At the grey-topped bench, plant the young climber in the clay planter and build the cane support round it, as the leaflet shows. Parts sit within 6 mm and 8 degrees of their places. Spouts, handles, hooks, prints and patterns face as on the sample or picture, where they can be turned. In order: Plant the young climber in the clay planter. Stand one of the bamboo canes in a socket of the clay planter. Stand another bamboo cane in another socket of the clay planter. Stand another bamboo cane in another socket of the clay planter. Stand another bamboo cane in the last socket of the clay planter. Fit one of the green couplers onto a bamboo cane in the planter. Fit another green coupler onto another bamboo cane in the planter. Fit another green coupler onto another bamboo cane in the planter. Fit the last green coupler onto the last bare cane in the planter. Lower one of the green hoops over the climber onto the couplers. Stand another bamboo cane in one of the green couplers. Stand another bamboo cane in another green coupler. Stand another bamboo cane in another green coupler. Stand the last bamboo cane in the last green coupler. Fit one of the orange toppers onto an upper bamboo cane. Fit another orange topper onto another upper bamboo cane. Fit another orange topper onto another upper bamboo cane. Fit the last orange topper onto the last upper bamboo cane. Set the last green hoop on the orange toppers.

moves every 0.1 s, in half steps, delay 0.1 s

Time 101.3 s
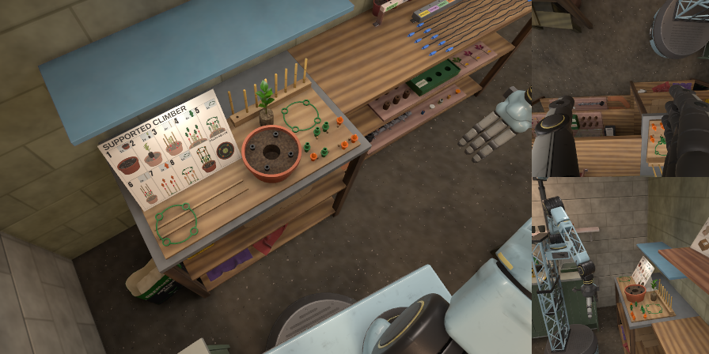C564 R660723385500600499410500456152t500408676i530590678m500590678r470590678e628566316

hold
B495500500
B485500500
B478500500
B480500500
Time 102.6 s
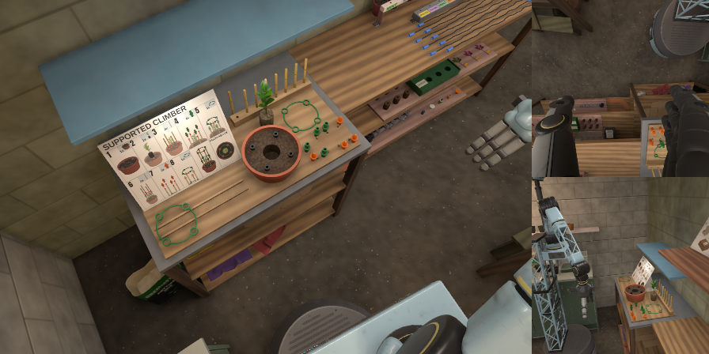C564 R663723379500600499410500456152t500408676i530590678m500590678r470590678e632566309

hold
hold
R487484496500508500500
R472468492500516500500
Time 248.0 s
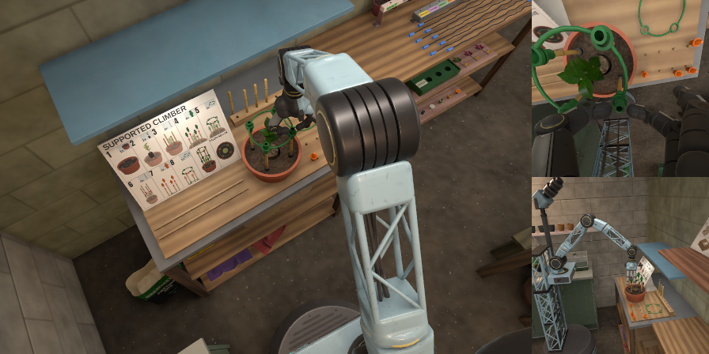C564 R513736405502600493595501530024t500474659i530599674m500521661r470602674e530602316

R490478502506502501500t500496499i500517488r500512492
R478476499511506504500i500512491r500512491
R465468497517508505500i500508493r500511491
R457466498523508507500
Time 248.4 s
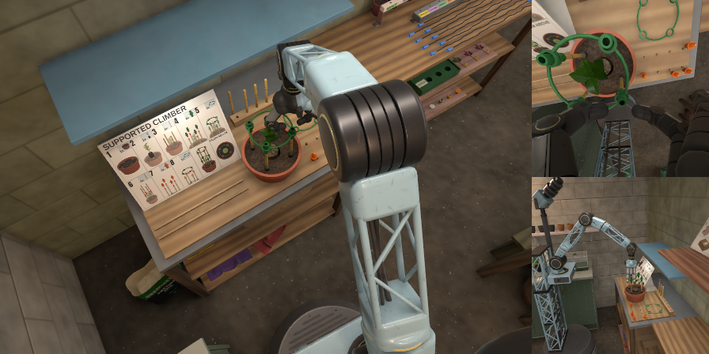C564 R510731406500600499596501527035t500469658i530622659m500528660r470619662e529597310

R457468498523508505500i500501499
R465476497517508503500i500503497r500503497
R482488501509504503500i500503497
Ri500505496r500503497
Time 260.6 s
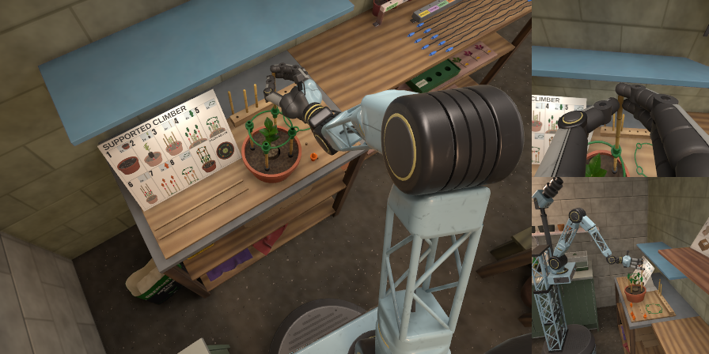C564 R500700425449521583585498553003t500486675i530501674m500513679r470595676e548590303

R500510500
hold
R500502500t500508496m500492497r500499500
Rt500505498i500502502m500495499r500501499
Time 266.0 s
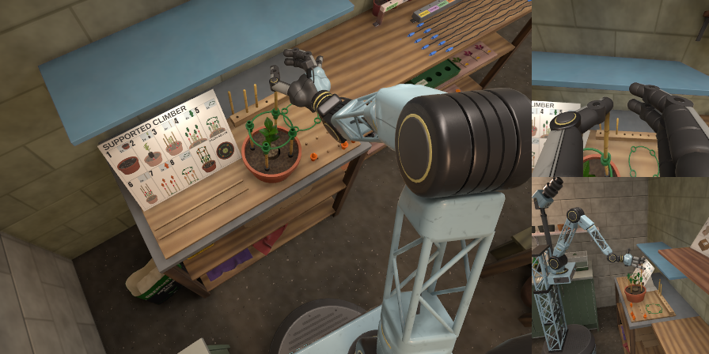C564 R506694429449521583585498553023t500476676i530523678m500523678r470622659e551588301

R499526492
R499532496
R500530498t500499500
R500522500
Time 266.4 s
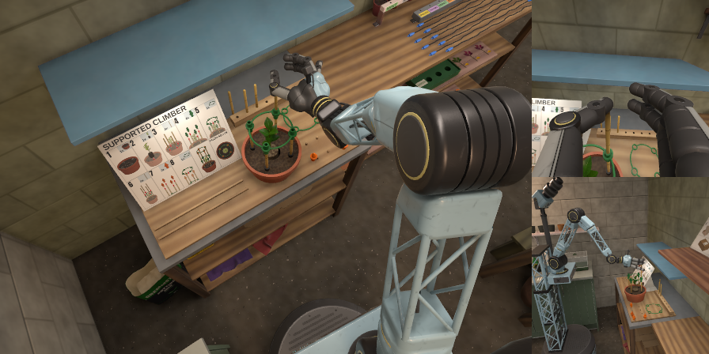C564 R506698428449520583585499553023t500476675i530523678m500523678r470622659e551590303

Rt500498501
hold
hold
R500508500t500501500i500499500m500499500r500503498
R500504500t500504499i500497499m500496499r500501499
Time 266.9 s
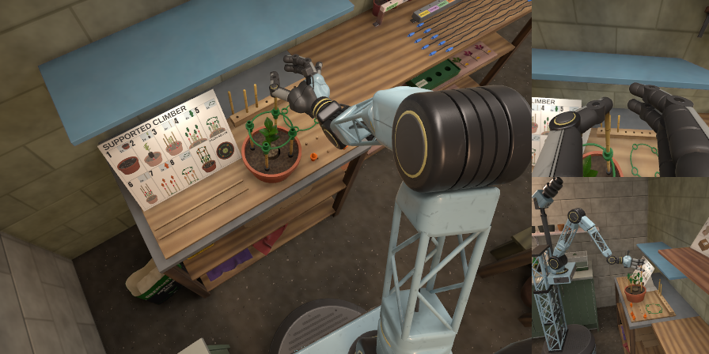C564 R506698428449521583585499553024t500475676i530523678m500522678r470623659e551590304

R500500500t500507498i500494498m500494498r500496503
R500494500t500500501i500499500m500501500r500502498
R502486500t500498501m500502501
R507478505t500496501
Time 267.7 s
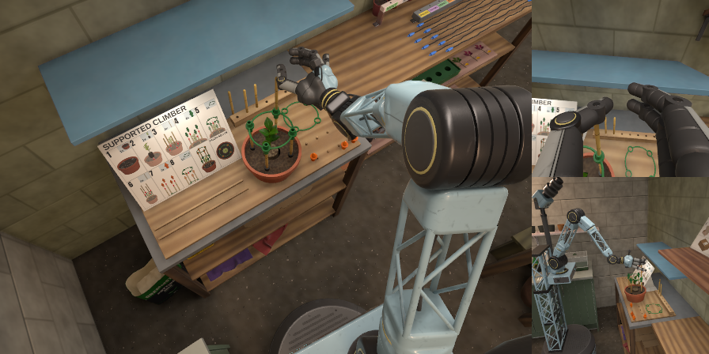C564 R513697436444519581582498557022t500476676i530521678m500521678r470624657e556593308

R530572562503484504500e526574593
R515584558502486502500e516580593
R495590549502486500500
R485594545500486500500
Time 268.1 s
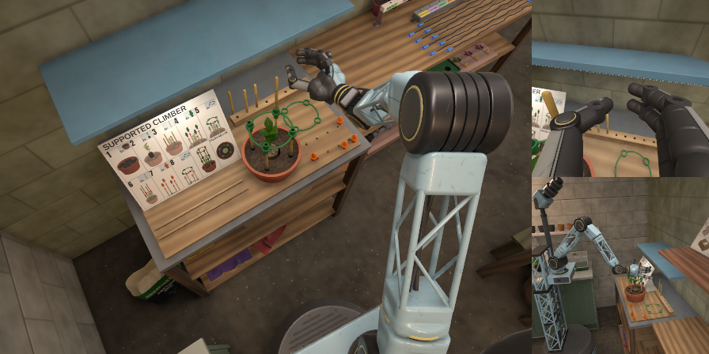C564 R517712447436518575576498565022t500476676i530521678m500521678r470624657e560605323

R478594540498488500500
R469592535498490498500
R460590528498492498500
R453590525498492498500
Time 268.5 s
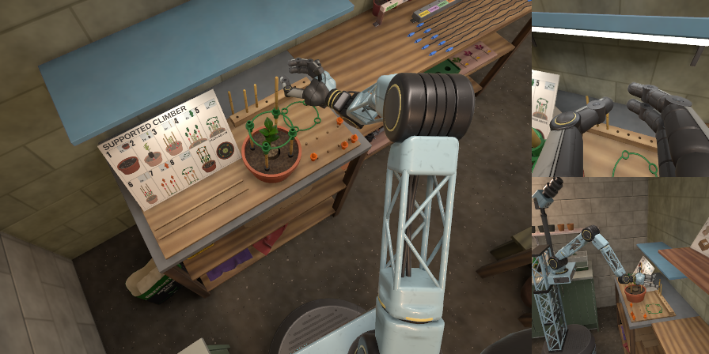C564 R510734456429519568569498573022t500476676i530521678m500521678r470624657e561627342

R449588522498492500500
R444584521498492500500
R444578517498494498500e469572535
R446570514498494498500e468564529
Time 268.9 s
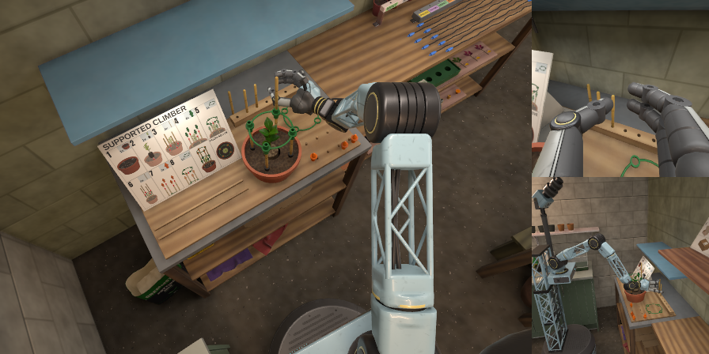C564 R498753461425520563564499577022t500476676i530521678m500521678r470624657e557644351

R457552509498496500500e477550522
R473534506
R486516502500500500500
hold
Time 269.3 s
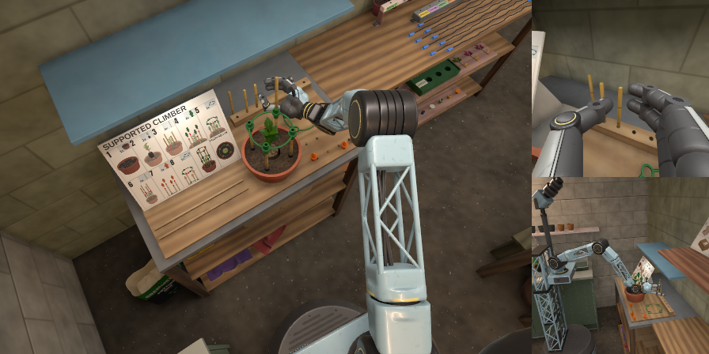C564 R491762462423521561562500578022t500476676i530521678m500521678r470624657e553652354

R500498500
hold
hold
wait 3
R489504510
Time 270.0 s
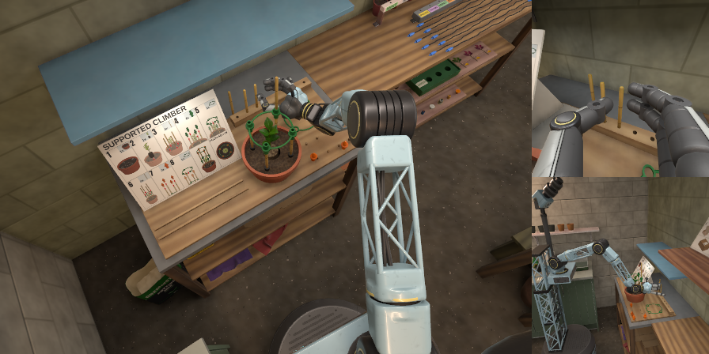C564 R491761462423521561562500578022t500476676i530521678m500521678r470624657e553652354

R477508520
R469510523
R469510523
R472506518
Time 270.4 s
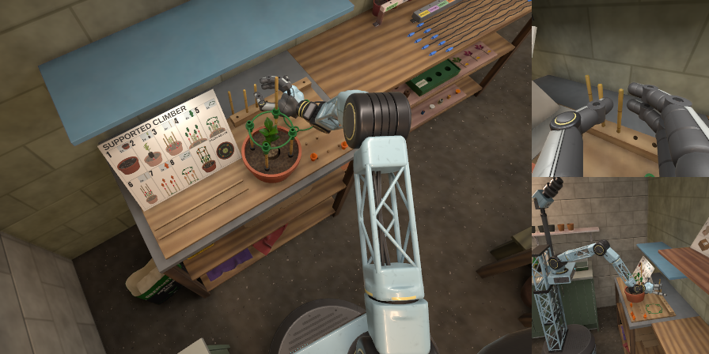C564 R486763466423521560562500579022t500476676i530521678m500521678r470624657e550656356

R478504516500500500500
R489504508
hold
hold
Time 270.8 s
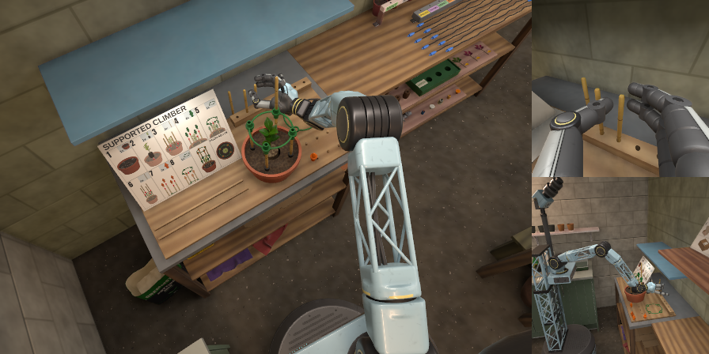C564 R482764469423521560562500579022t500476676i530521678m500521678r470624657e549659356

R500498500
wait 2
Rt500503500i500497500m500496500
Rt500505500i500496500m500494500
Ri500496500m500494500
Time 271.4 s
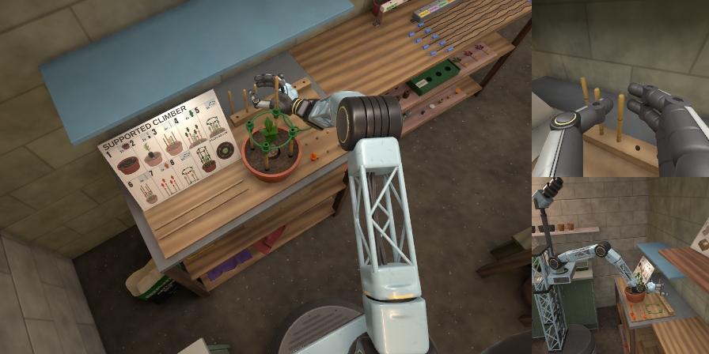C564 R483764469423521560562500579021t500476676i530520678m500521678r470624657e548658356

Rt500505500i500496500m500494499
Rt500505500i500496500m500494499
Ri500496500m500495500
Rt500499500i500496500m500501500
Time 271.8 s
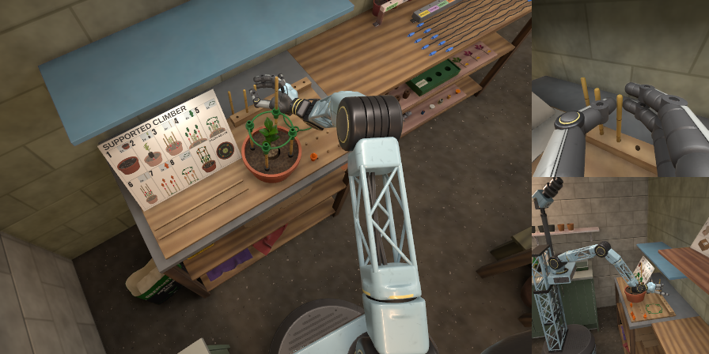C564 R483764469423521560562500579007t500482676i530515678m500513678r470624657e548658356

Rt500499500i500496500m500501500
Ri500496500
Ri500495500
Rt500503499i500499499m500497499
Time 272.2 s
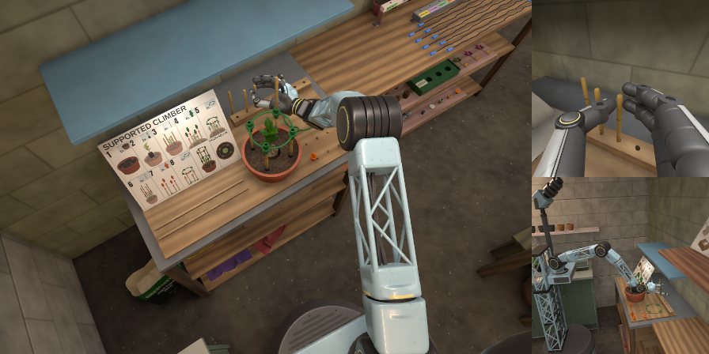C564 R483764469423521560562500579009t500481676i530510678m500514678r470624657e548658356

Rt500509497i500496498m500493498r500495504
Rt500514494i500492496m500489495r500493506
Rt500514494i500491496m500488495r500492506
R500488500m500487495r500492506
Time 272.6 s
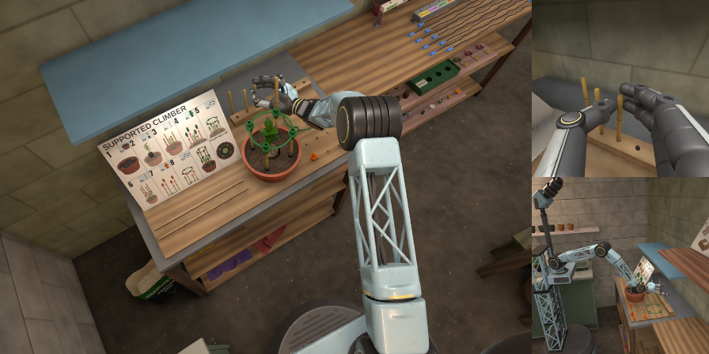C564 R483764469423521560562500579004t500486675i530503675m500514678r470619661e548658356

R500470500t500510496m500485494r500492506
R500454500i500499500r500492505
R500450498m500483493r500492505
R510454497500498500500r500492505
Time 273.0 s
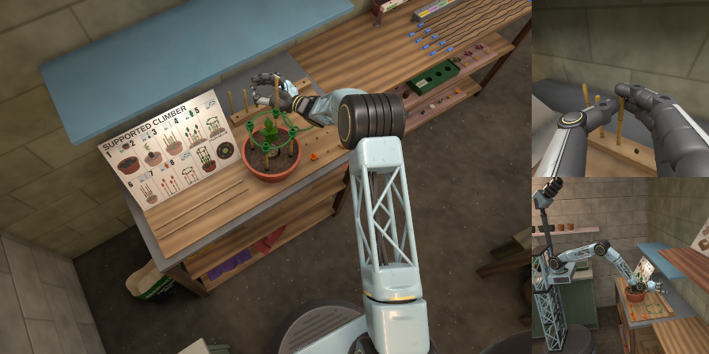C564 R483757469423521561562500579004t500487674i530499673m500515679r470609668e549652354

R526464488r500492505
R545464479500496500500r500492504
R562452466r500492504
R570444457
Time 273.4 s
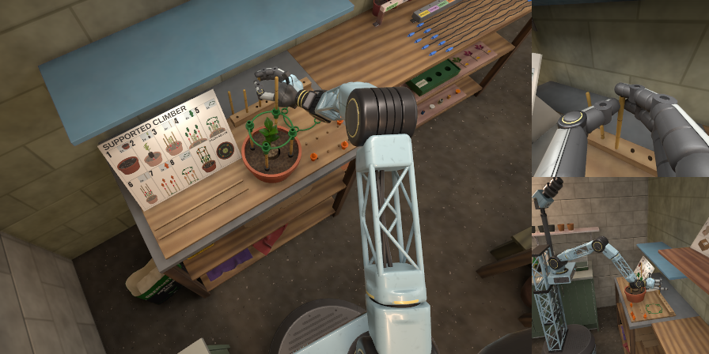C564 R489749466422521559561500580004t500487674i530499673m500515679r470599674e554643350

R572438453500502500500
R567436449500506500500
R564434446500508500500e518420449
R558432441500512500500
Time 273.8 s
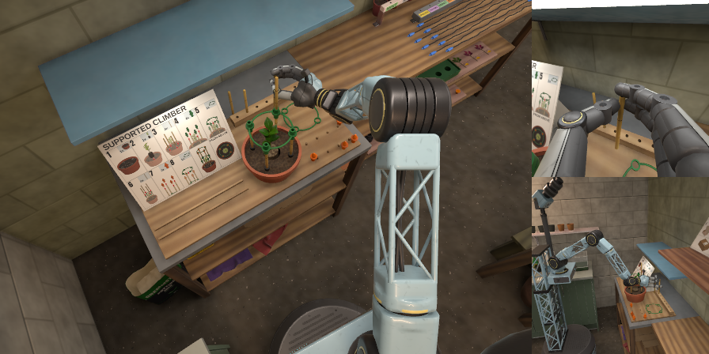C564 R503737456424521561563500578004t500487674i530499673m500515679r470596676e559630344

R549428440500514500500t500508497m500482492r500499500
R543426435500518500500
R534424432502520500500
R517422429502522500500
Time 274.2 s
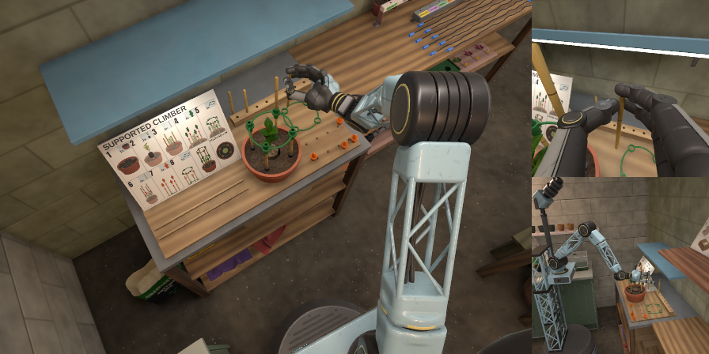C564 R515720442433520571573500569004t500487674i530499673m500514679r470594676e561607325

R503420429500522500500
R487420427500524500500
R471424430500526500500
R451430433500524498500
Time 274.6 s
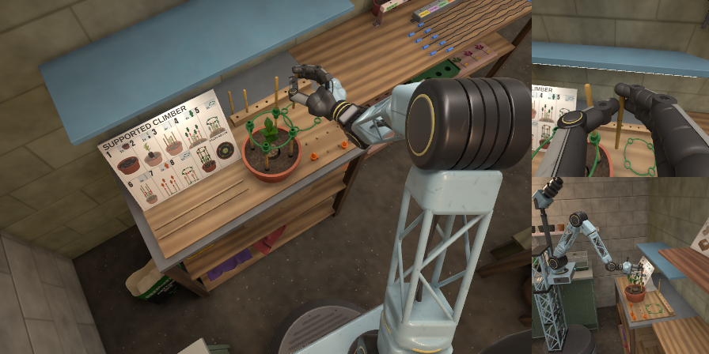C564 R516703426446520582583499555004t500487674i530499673m500514679r470595676e555590304

R436438439500520498500
R423448447500516500500
R410458457500510500500
R406470468500506498500
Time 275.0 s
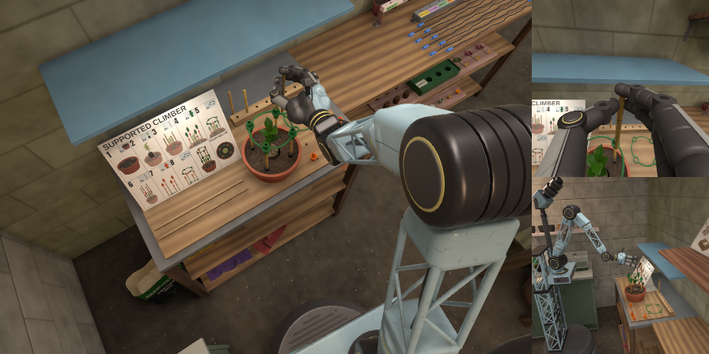C564 R504691415457520588590499544004t500487674i530499673m500514679r470595676e548582290

R410484479500506498500
R422498490500506500500
R435514500500506500500
R456522503500504500500t500508498m500481492
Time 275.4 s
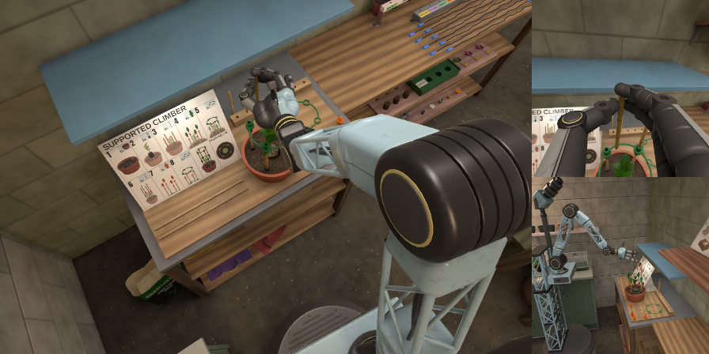C564 R485687411461521590592498540004t500487674i530499673m500514679r470595676e541581284

R476528504500502500500e471514523
R492522501
hold
hold
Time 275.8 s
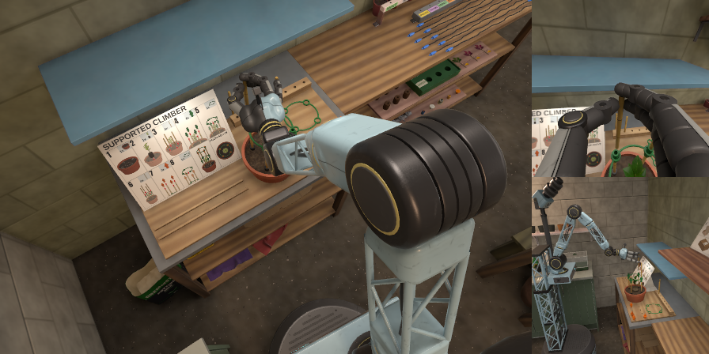C564 R479693411463521591593498538004t500486675i530499673m500514679r470595676e535584289

hold
R500500500t500510496i500499500m500481491
hold
hold
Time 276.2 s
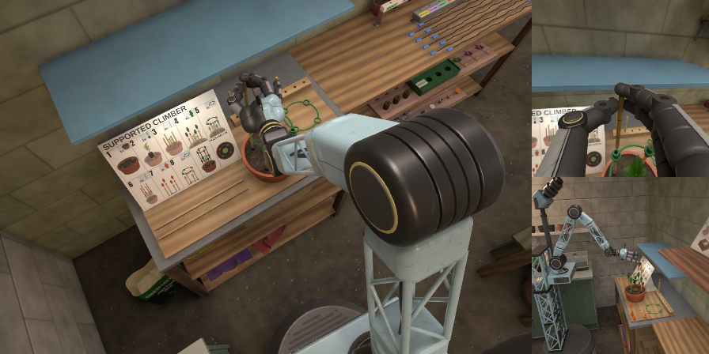C564 R479693411463521591593498538004t500486675i530499673m500514679r470595676e535584289

hold
hold
R500504498
R500510498
R500514498
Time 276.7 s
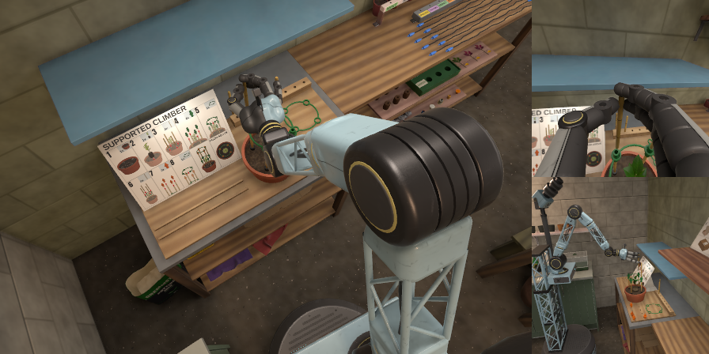C564 R479694411463521591593498538004t500486675i530498673m500514679r470595676e535584290

R500516498
R500516498
R500518498
R500518500
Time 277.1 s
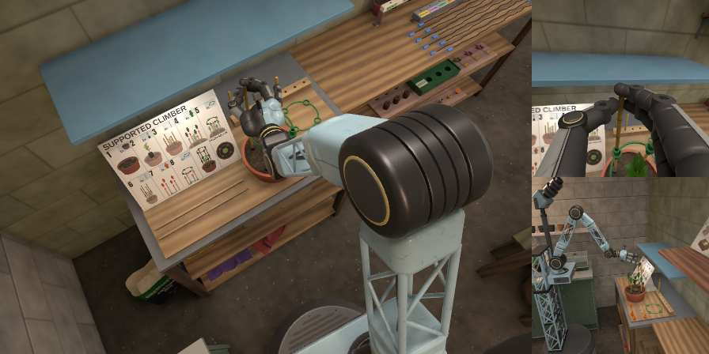C564 R479697410463521591593498538004t500486675i530498673m500514679r470595676e534586292

R500514500
R500512500
R500512500
R500508500
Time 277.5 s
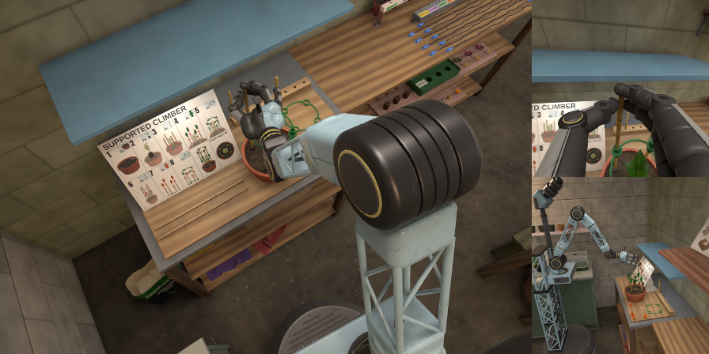C564 R479700411463521591593498538004t500486675i530498673m500514678r470595676e533587295

hold
hold
R500514500
R502526502
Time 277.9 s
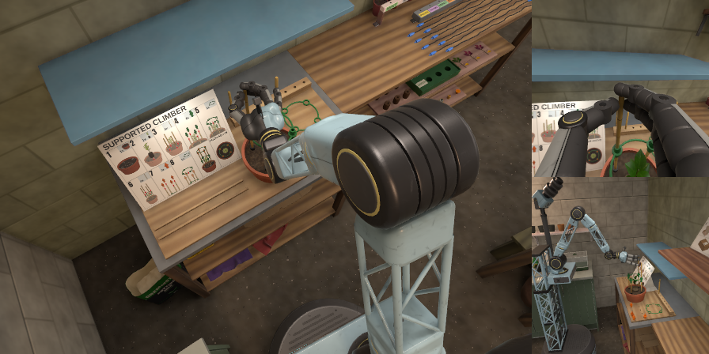C564 R479700410463520591593498538004t500486675i530498673m500514678r470595676e533587295

R502536502i500499500m500480491
R500540502
R500534500
R500524500
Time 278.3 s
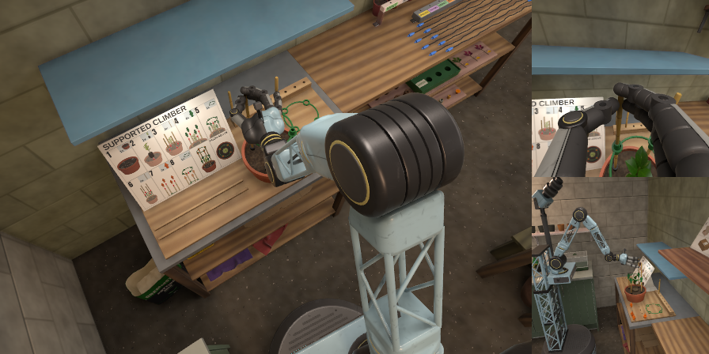C564 R479706411463520591592498538003t500486675i530498673m500512678r470595676e531590300

hold
Rt500513494m500486495
R500510502
R500506502
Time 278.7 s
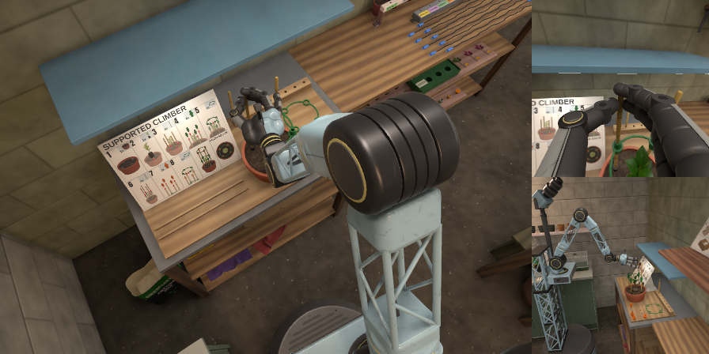C564 R479706411463520591592498538003t500487675i530498674m500513678r470595676e531590300

R502502500
R502498500
hold
hold
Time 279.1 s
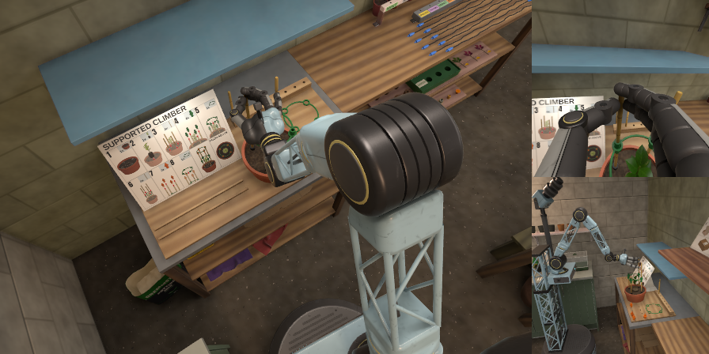C564 R479706411463521591592498538002t500488675i530498674m500514679r470595676e531590299

R500498500t500507497i500500499m500489496
R500496500t500502499i500500499m500496499
R500494500t500499500i500501500m500500499
R502490498m500500499
R507488483t500499500m500501500
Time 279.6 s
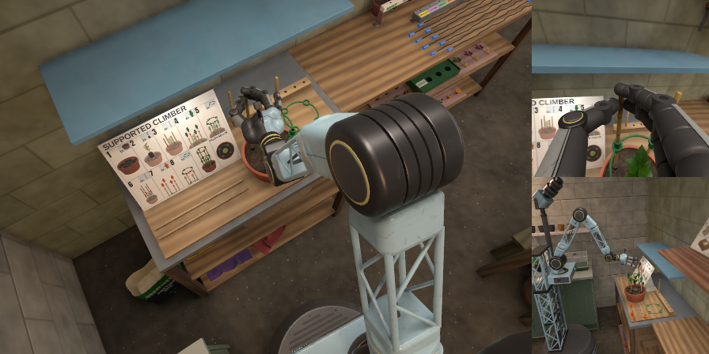C564 R479705411463521591593498538003t500487675i530499673m500514678r470595676e532589298

R515490467t500498500i500502500
R519496467t500494500i500511502m500504500r500513493
R525504478t500491501i500518504m500507500r500517491
R542522496500496500500t500491501i500518504r500521487
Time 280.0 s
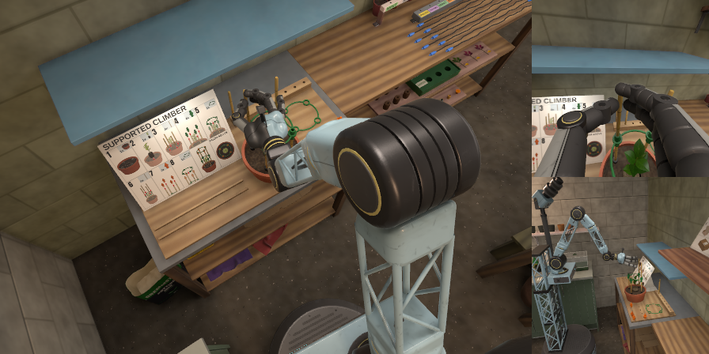C564 R482703405463521591592498538009t500483675i530505675m500516678r470601673e534587294

R562536507502490502500i500512502m500504500r500517489
R578548520502486502500i500507501r500512491
R584554534502484502500t500499500r500507495
R582556546503482504500
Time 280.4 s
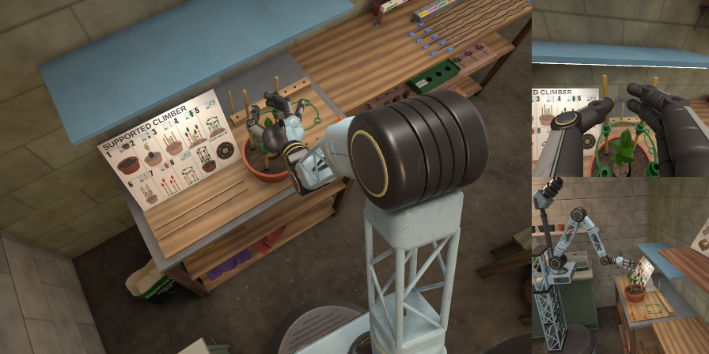C564 R496711407457520588590498544022t500476676i530520678m500521678r470622660e541592306

R577556555503480504500r500503497
R573554564502480502500e549560582
R564552571502478502500e546566578
R549554580502478502500
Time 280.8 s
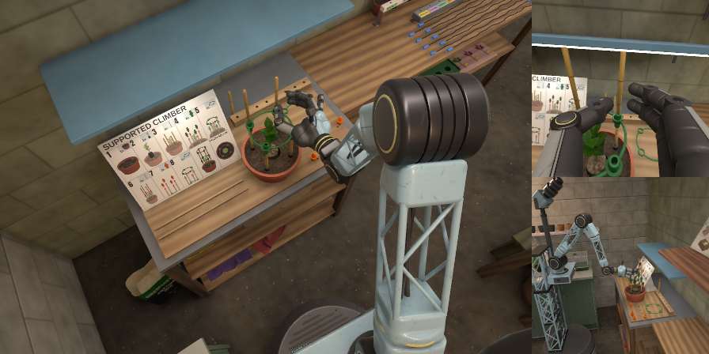C564 R511723419444517581582499557022t500476676i530521678m500522678r470624657e552605323

R540554587500476502500
R524550591500476500500
R506550592500474498500
R481550590498474498500
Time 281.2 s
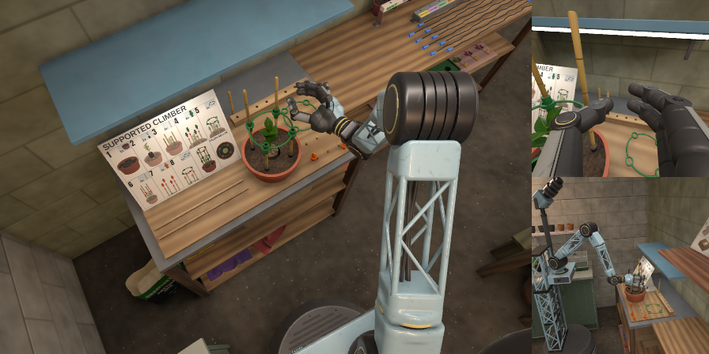C564 R518733435432516571572500569022t500476676i530521678m500522678r470625657e559618335

R465550586498476498500
R444550573498478498500
R428550558497478496500
R415550539497482496500
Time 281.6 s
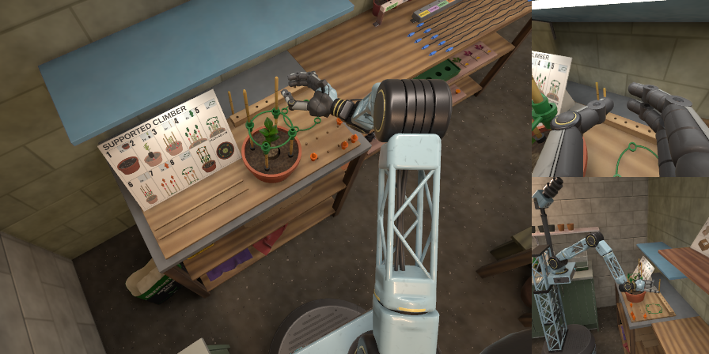C564 R509746454418519554555500583022t500476676i530521678m500522678r470625657e559642350

R409550526500484498500e452566528
R411548514500488498500
R416544505500492498500
R435532500500496500500
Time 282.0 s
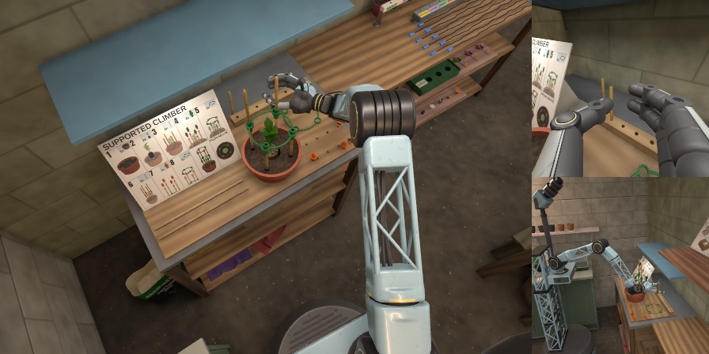C564 R491757459413521544545500589022t500476676i530521678m500522678r470625657e550655355

R457522498
R480510499
R492502499
hold
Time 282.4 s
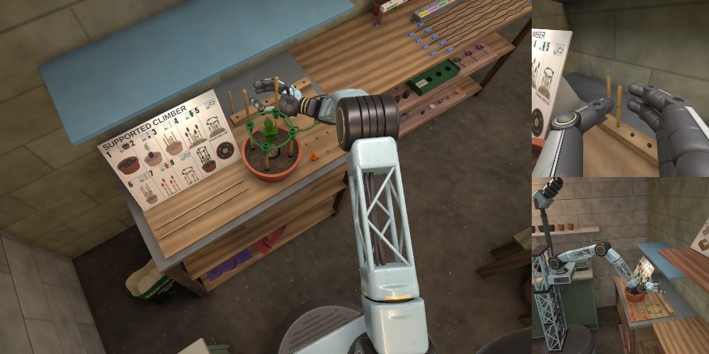C564 R483762459412521543544500590022t500476676i530521678m500522678r470625657e547658356

hold
hold
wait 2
R486502504
R471506510
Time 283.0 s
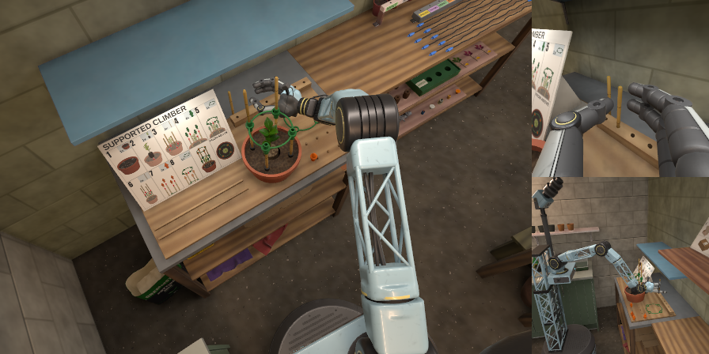C564 R483762459412521543544500590022t500476676i530521678m500522678r470625657e547658356

R464510514
R464510514
R470504513
R475504510
